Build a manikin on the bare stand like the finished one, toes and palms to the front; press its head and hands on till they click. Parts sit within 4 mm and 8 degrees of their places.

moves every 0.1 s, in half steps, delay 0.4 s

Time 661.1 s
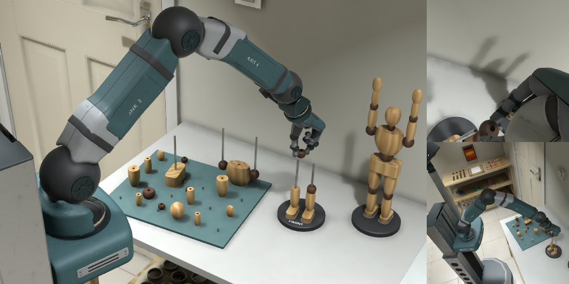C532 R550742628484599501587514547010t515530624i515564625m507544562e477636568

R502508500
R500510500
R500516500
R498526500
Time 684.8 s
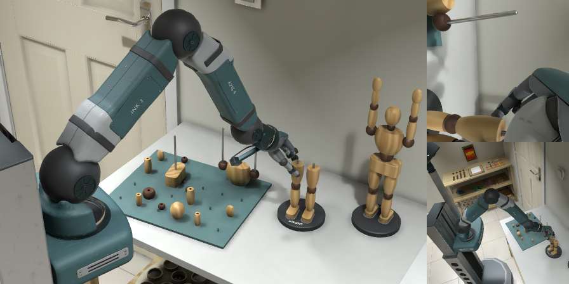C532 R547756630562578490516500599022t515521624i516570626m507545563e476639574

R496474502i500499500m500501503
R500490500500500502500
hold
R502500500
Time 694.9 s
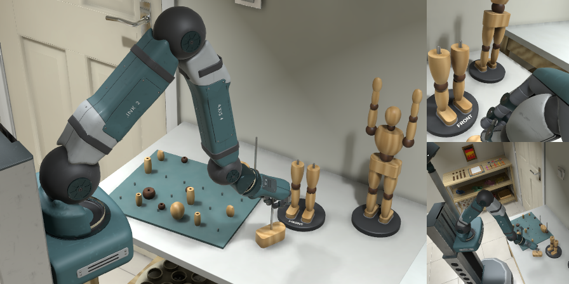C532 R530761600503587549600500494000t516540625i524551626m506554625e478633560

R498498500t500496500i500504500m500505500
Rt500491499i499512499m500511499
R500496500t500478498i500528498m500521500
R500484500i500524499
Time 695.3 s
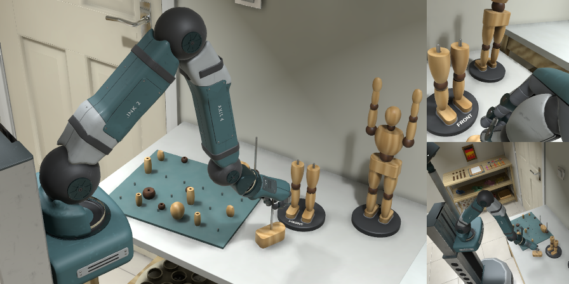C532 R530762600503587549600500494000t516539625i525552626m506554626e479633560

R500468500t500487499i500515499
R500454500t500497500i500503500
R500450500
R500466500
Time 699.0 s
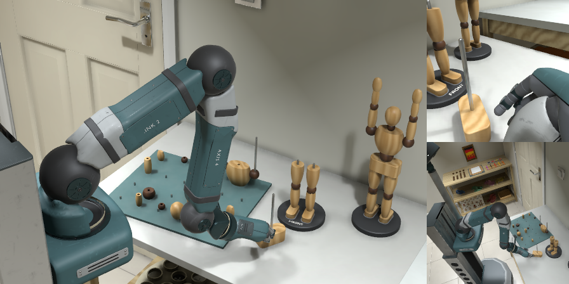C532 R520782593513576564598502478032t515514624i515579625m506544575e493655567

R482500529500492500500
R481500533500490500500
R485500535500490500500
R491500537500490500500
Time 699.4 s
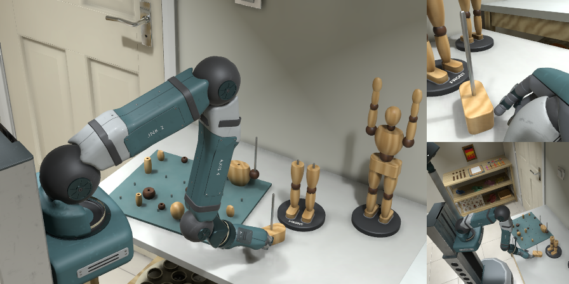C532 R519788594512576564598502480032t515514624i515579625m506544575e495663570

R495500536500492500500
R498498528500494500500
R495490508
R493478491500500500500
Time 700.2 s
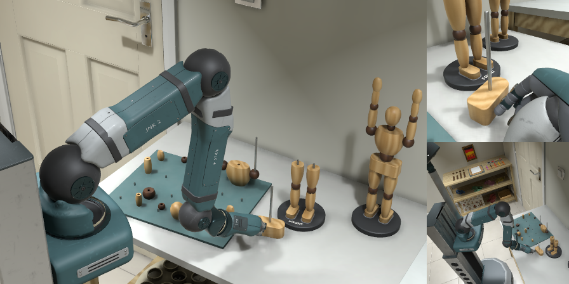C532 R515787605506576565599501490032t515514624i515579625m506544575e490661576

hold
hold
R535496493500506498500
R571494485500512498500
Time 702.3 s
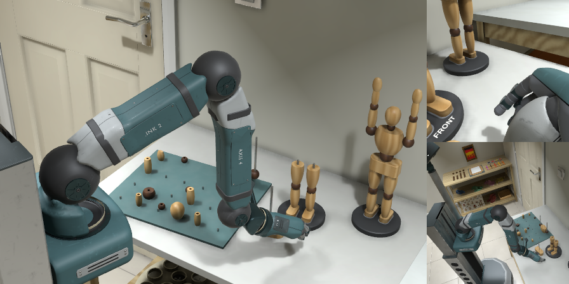C532 R542784598516576563596502474032t515514624i515579625m506544575e496658565

R508498521
R506492504
R501482490500502500500
R499462486
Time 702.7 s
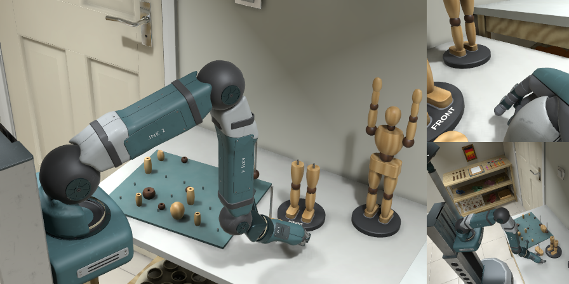C532 R543789599515576564597502474032t515514624i515579625m506544575e497663566

R499448492
R500460498
hold
R500498502
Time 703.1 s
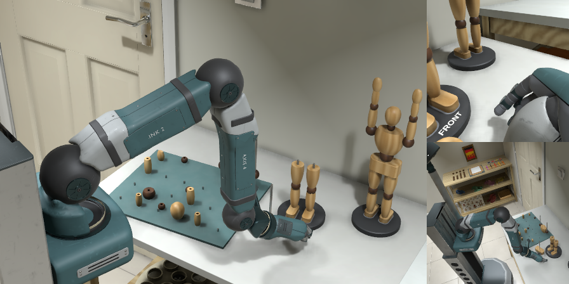C532 R544787601515576564597502475032t515514624i515579625m506544575e497662566

hold
hold
hold
R500462502496496498500t500498500i500501500
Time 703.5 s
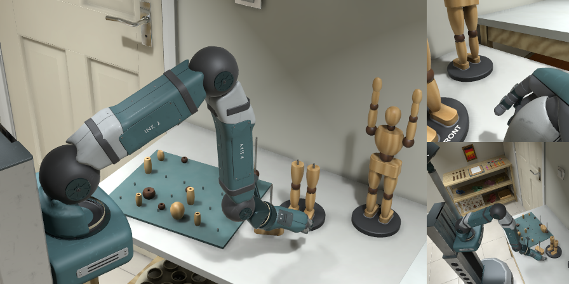C532 R544780600515576563597502474032t515514624i515579625m506544575e494655564

R498428504490490493500
R494424506483482489500
R491450509477476486500i500501500
R493470513473474486500
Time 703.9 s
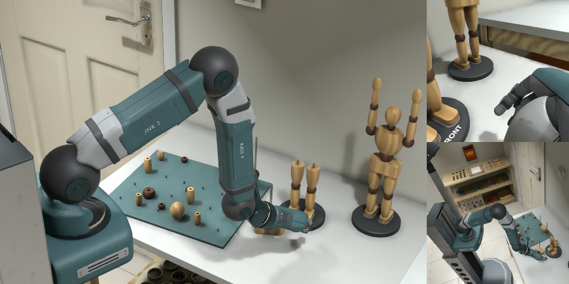C532 R544779600515576563597502475032t515514624i515579625m506544575e494655565

R491482513473474484500
R489488513475474484500
R489492513475474484500
R491494513475474484500
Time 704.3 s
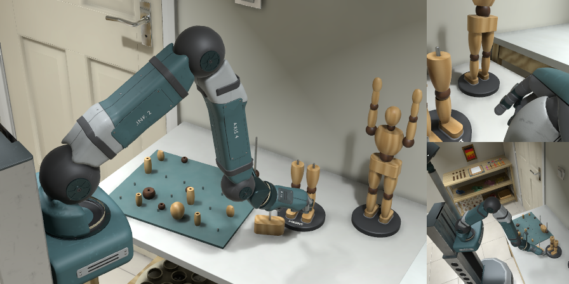C532 R543766601514583555599491489034t515513624i515580625m506544575e487643562

R491494511475472482500
R489494511475472482500
R489496511475474482500
R487496511475474484500
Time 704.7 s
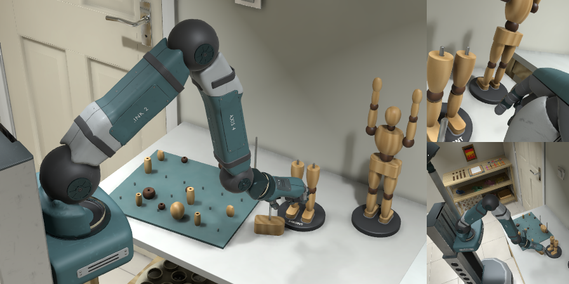C532 R541764603514590541597480510035t515513624i515581625m506544575e484640563

R487496511475474484500
R489496513475474482500
R489496513475472482500
R487496511475472482500
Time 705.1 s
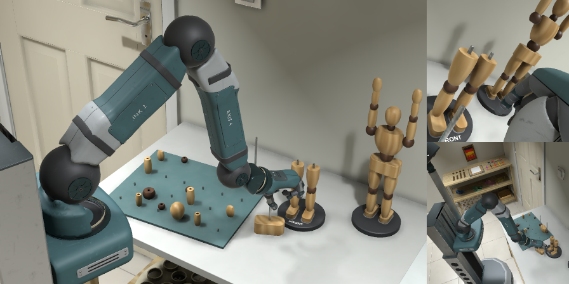C532 R539763605520594527590472533035t515513624i515581625m506544575e482639564

R487496511475474482500
R489496511477474480500
R487498511477474480500
R487498511475474480500
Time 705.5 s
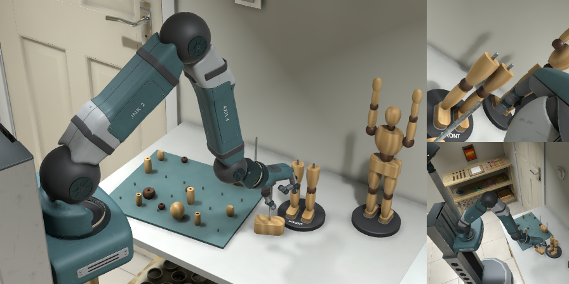C532 R537763607527595514578469555035t515513624i515581625m506544575e480637565

R487498509475474482500
R487498509475474480500
R485498509477474480500
R487498509477474480500
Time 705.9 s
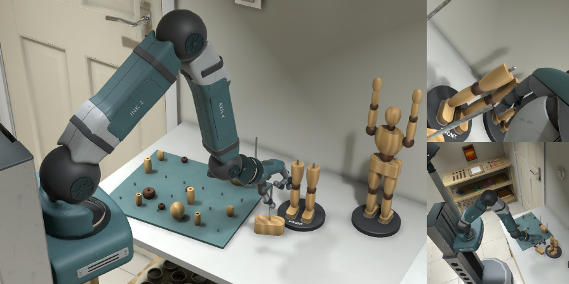C532 R535762608539592504561471573035t515513624i515581625m506544575e479637567

R487498509477474480500
R487500509477474480500
R487504509478474478500
R487512507478474478500
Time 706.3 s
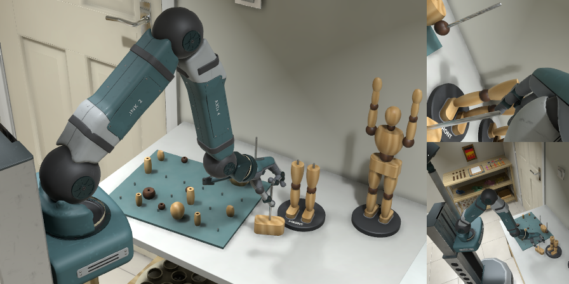C532 R533761610552586497542478588035t515513624i515581625m506544575e477636569

R487524507478476478500
R490552505479478482500
R492576505483482485500
R494588504491490491500
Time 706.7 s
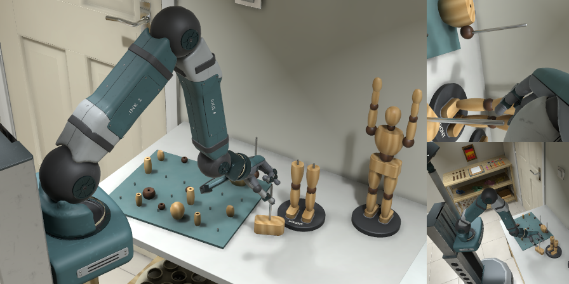C532 R531761611565576494522488597035t515513624i515581625m506544575e476637571

R496580502
R498550500
hold
hold
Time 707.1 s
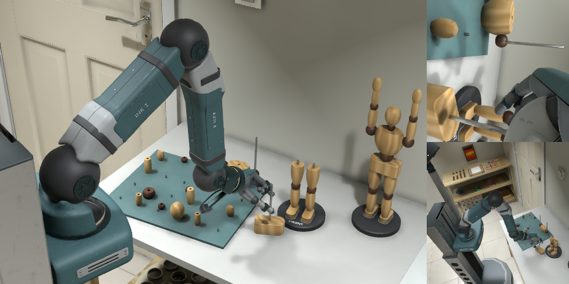C532 R530773613575566494508500600035t515513624i515581625m506544575e480645576

hold
R500514502t500505500i500495500
R498526502
R498530500t500505500i500495500
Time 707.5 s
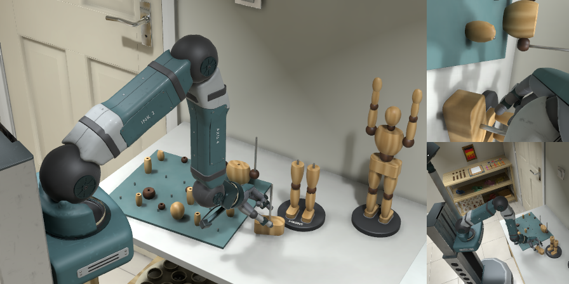C532 R529781612575566494507500600035t515513624i515581625m506544575e484656581

R500524500t500504500i500495500
R500514500t500504500i500495500
Rt500504500i500495500
Rt500504500i500495500
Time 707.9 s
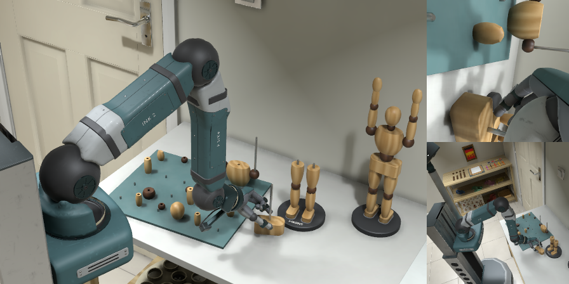C532 R529785613575566495507500600029t515517624i515577625m506544575e485658581

Rt500504500i499500500
Rt500502500i500498500m500500499
Rt501506499i501493499m500500498
Rt501509498i502489498m500500497
Rm500500497
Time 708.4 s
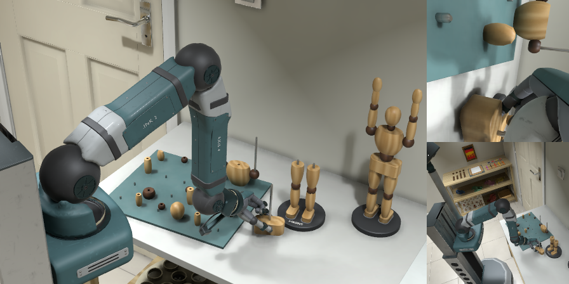C532 R529787613575566495507500600022t515521625i515572626m506544575e486661582

Rt500511498i501488498m500500497
R502500500501504508500m500500497
R502498500503510518500m500500497
R504496502502514524500t501511498m500500497
R504496502502516526500
R506496502504518528500i501489497m500500497
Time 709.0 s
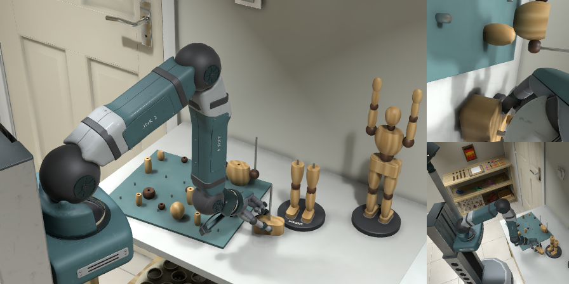C532 R529787613575566494507500600020t515522624i516570626m506544570e486661582

R506496500506522529500
R506496500506520525500m500500497
R504496500504518520500
R502492500503510512500
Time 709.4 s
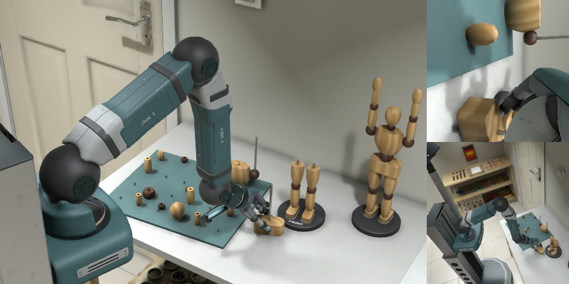C532 R529787613561578489517500598020t515522624i515570626m506544567e485657581

R500478500m500501499
R500446500
R500414502
R500394500
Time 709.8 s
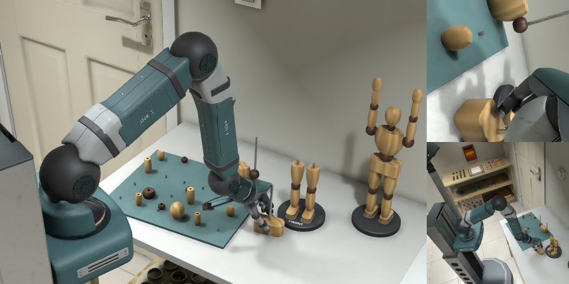C532 R530787613545588485531500595020t515522624i515570625m506544564e484653579

R502392500
R512396507
R523398516
R540406525500502500500
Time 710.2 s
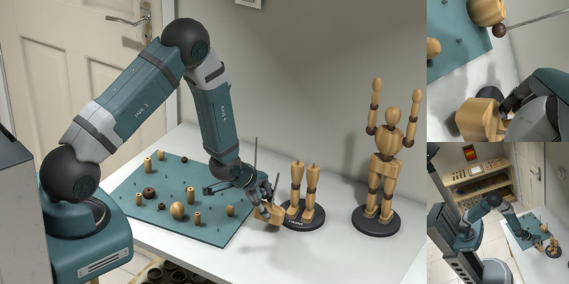C532 R530774613545588485531500595021t515522624i515570625m506545563e480644575

R556418534
R569434545500502500500
R574450550
R574462552500502500500
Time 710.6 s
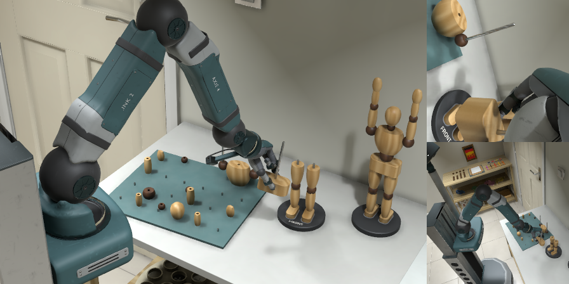C532 R533752615545588485531500595021t515522624i515570625m506545563e470629567

R565472545
R540490527
R515506511
R500510502
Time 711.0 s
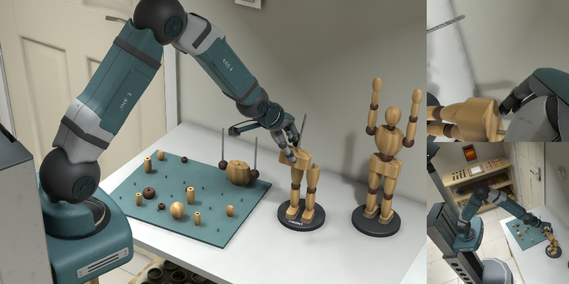C532 R547740624545588484532501595021t515522624i515570625m506545563e469628565

R498504500
hold
hold
R494508494500498496500
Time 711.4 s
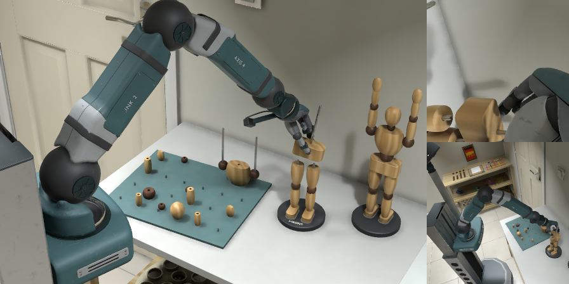C532 R554738629544588484533501594021t515522624i515570625m506545563e472632568

R489516489
R491516491
R498514496500500498500
R502510500
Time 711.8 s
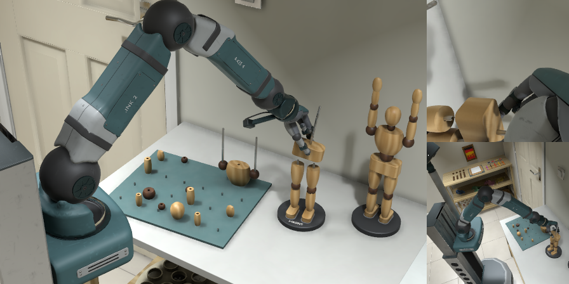C532 R554739629545588484533500595021t515522624i515570625m506545563e473632568

R504508500
R502508500
R500512500
hold
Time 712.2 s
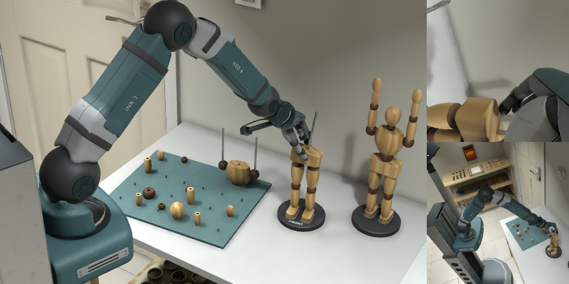C532 R553742628547587485532499595021t515522624i515570625m506545563e473632568

hold
hold
R498502500
R498506502500500500500
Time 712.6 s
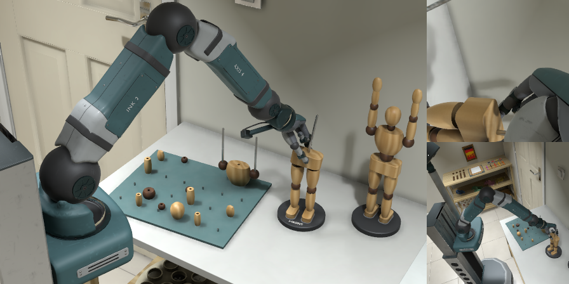C532 R553744628547587485532499595021t515522624i515570625m506545563e474634569

R498508502
R498506502
R498504500
hold
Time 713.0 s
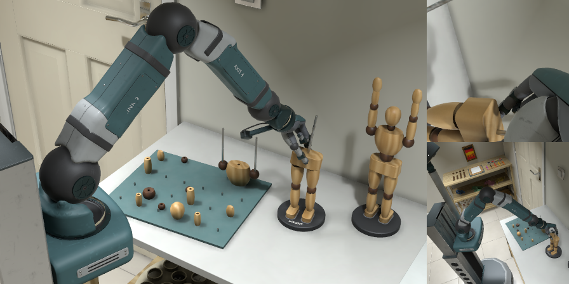C532 R553745628547587485532499595021t515522624i515570625m506545563e474634569

hold
R500504500t500509498i502492498
Rt500503500i501497500
Rt500499500i500501500
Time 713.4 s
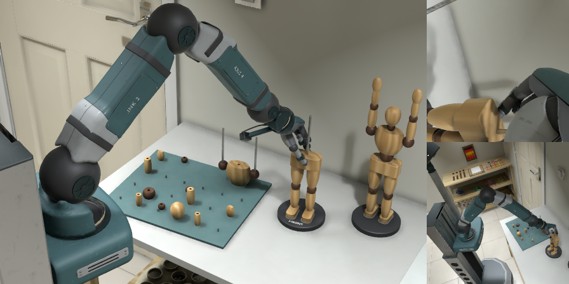C532 R552746628547587485532499595021t515522624i515570625m506545563e474635569

R500500500t500496500i499503500
Rt500495500i499505500
Rt501493500i500507500m500499505
Rt500496500m500498507
Rt500499500m500498507
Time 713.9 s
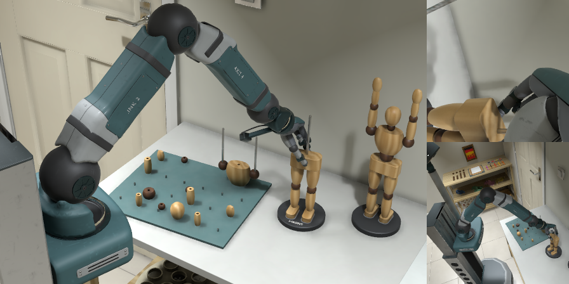C532 R552746628547587485532499595023t515521625i515572625m506545563e474635569

Rm500500506
Rm500500503
Ri500499500m500501504
Rm500501504
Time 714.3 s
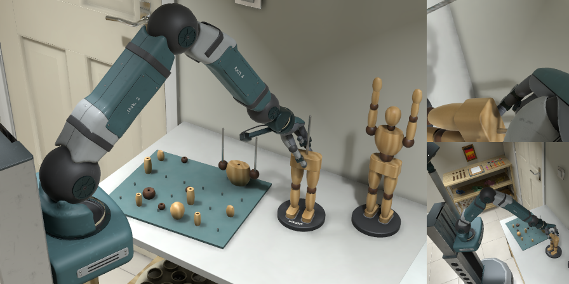C532 R552746628547587485532499595031t515515624i515578625m506543568e474635569

hold
hold
hold
hold
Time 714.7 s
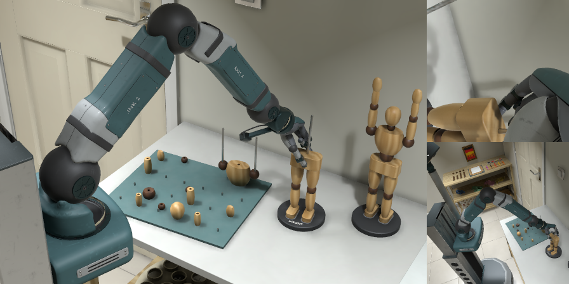C532 R552746628547587485532499595031t515515624i515579625m506543573e474635569

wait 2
R496498502t500499500i500501500
R492492503500498500500
R486464505m500500499
R476436504500496498500
R447430508500490496500
R419448512498484494500
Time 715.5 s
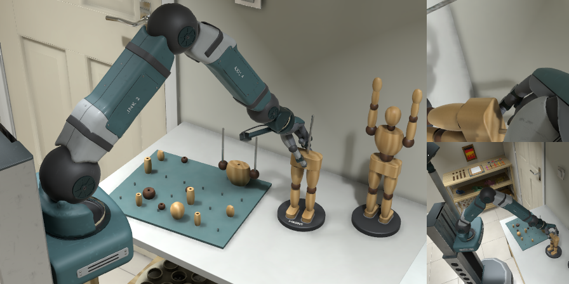C532 R552746628547587485532499595031t515515625i515578625m506544576e474634569

R403478515498480494500
R397502514499478492500
R394520516499476492500
R392530518499476492500
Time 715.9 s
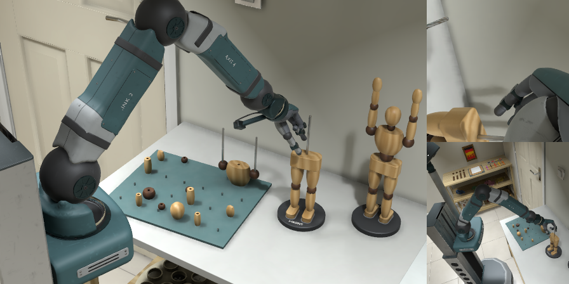C532 R546735629549586487528498596032t515515624i515579625m506544575e468628566

R394536518499474492500
R394540516499474492500
R397544514500474494500
R397544514500474494500
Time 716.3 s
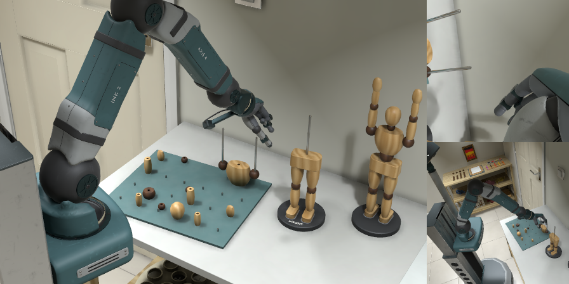C532 R526734632555583495512498599032t515515624i515579625m506544575e458622564

R396546516501474492500
R398548516501472492500
R401548514503474492500
R401550512502474494500
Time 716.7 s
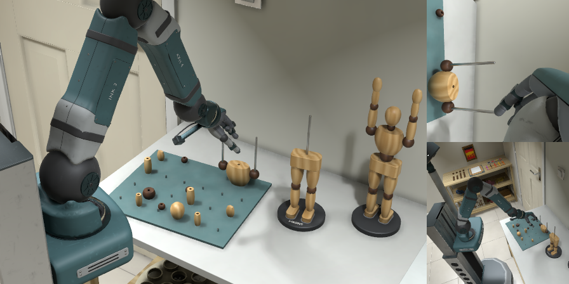C532 R505742636560580505494499600032t515515624i515579625m506544575e453622569

R403552515502474494500
R405556515503472492500
R405560513503472492500
R407564511502474494500
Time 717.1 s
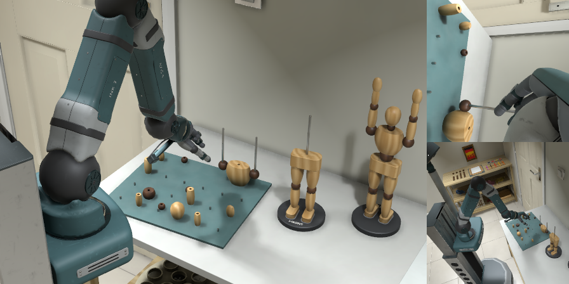C532 R485751639563576517475499597032t515515624i515579625m506544575e449626577

R415570511502476494500
R423576510502478494500
R443574508502484496500
R463566505500490498500
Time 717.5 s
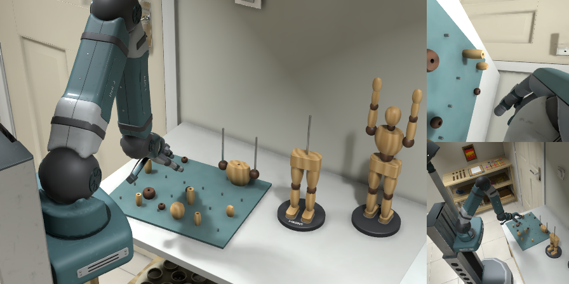C532 R466763643563572530457499590032t515515624i515579625m506544575e444635590

R482540503
R492514501500498500500
hold
hold
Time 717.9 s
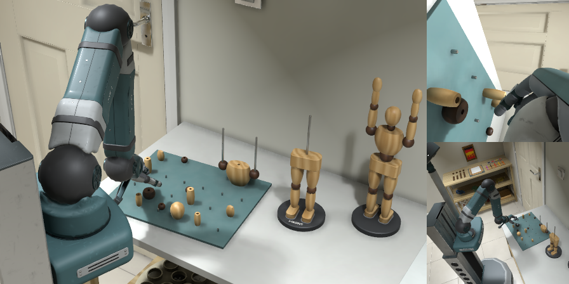C532 R451777645560569541444500583032t515515624i515579625m506544575e438650603

R500514500t500505500i500495500
R498526498
R500530498t500505500i500495500
R500526498t500505500i500494500
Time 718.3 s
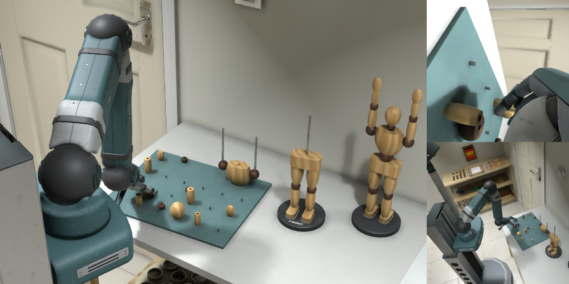C532 R448783645559569542442500581032t515515624i515579625m506544575e437655606

R500516498t500504500i500494500
Rt500504500i500494500
Rt500504500i500494500
Rt500503499i500496499m500500499
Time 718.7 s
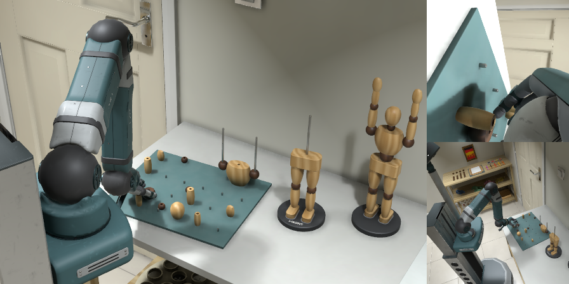C532 R448787645559569542442500581025t515519625i515575626m506544575e437660608

Rt501507498i501493498m500500497
Rt501508498i501493498
Rt501509498i501492498m500500497
Rm500500497
R500498500m500500497
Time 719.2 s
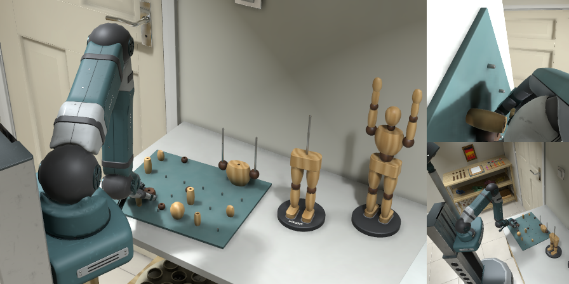C532 R448789645559569542442500581019t515522625i515569626m506544574e437662609

R500492500m500500497
R500480500
R506446500500502500500m500500497
R516412499500504500500
R531396494500508500500t500508499m500500497
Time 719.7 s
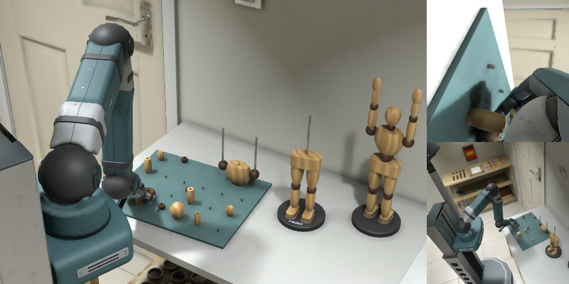C532 R448789645559569542442500581018t515523624i515568625m506544569e437662609

R547396494500512500500
R561404493500514500500m500501498
R571412489500518500500
R581418488500520500500
